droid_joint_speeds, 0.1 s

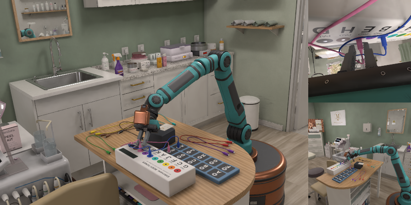R joints 2 19 88 45 29 -57, 1004 49 104, 73 33 -60, -40 91 1, 19. Base. Camera 1858 1048 740, -65 -69 -32, -71 70 -6

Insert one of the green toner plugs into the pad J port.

[-0.12, -0.05, -0.26, -1.60, 0.28, 2.00, 0.83, 0.000, 0.000, 0.00]
